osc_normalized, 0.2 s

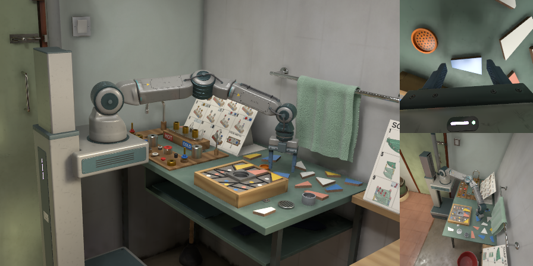R 598 -435 37, 0 -1 -100, 54 -84 0, 79. Base. Camera -771 -1617 717, 60 75 -29, 79 -62 3

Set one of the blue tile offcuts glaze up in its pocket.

[0.004, 0.006, -0.054, 0.000, 0.000, 0.021, -0.44, 0.000, 0.000, 0.000]
